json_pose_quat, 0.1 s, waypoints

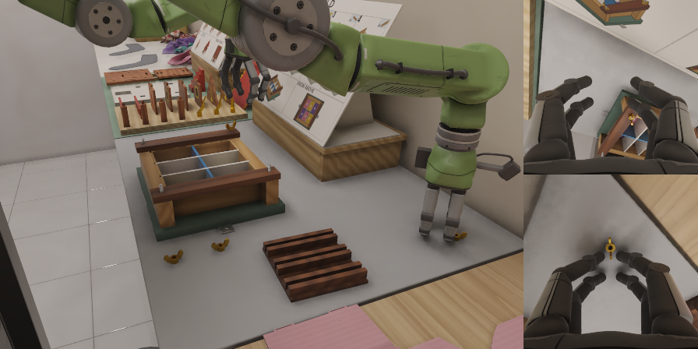R 629 -237 16, 0 -1 -100, -75 -66 0, 15, tips 18 -15 147, 18 15 146, -18 15 146, -18 -16 146. L 468 254 136, 0 0 -100, 37 -93 0, 54, tips 19 35 146, 18 -35 146, -18 -35 147, -18 35 146. Base. Camera 138 -651 407, 34 82 -45, 92 -38 -1
{"right": {"position": [0.629, -0.237, 0.016], "rotation": [0.002, 0.910, -0.415, 0.002], "gripper": 0.015, "thumb": [0.018, -0.015, 0.147], "index": [0.018, 0.015, 0.146], "middle": [-0.018, 0.015, 0.146], "ring": [-0.018, -0.016, 0.146]}, "left": {"position": [0.468, 0.254, 0.136], "rotation": [0.000, -0.982, -0.189, 0.000], "gripper": 0.054, "thumb": [0.019, 0.035, 0.146], "index": [0.018, -0.035, 0.146], "middle": [-0.018, -0.035, 0.147], "ring": [-0.018, 0.035, 0.146]}, "base": [0.000, 0.000, 0.000]}

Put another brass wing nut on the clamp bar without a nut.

{"right": {"rotation": [0.000, 0.908, -0.418, -0.002], "gripper": 0.004, "thumb": [0.018, -0.008, 0.147], "index": [0.018, 0.011, 0.146], "middle": [-0.018, 0.010, 0.146], "ring": [-0.018, -0.012, 0.146]}, "left": {"rotation": [-0.001, -0.982, -0.188, -0.003], "gripper": 0.055, "middle": [-0.018, -0.036, 0.147], "ring": [-0.018, 0.036, 0.146]}}
